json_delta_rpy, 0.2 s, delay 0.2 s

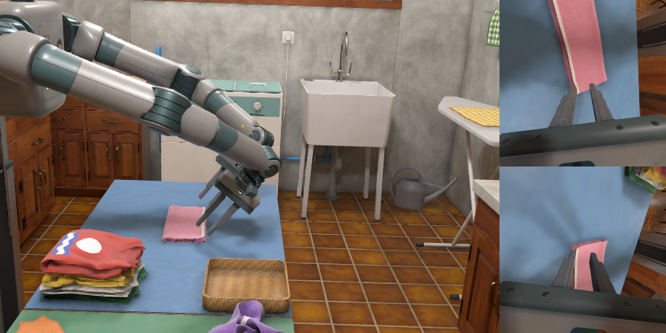R 567 -93 825, -63 4 -78, -78 2 63, 30. L 553 125 825, -63 -6 -77, -78 2 63, 30. Base. Camera 689 -1603 1476, 0 96 -30, 100 1 3

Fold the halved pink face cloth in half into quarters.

{"right": {"position": {"x": -11.2, "y": 4.8, "z": 14.7}, "rotation": {"roll": 0.3, "pitch": -5.4, "yaw": 2.0}, "grip": 0.27}, "left": {"position": {"x": -0.8, "y": 2.3, "z": 14.8}, "rotation": {"roll": 0.9, "pitch": -4.8, "yaw": 1.4}, "grip": 0.26}}
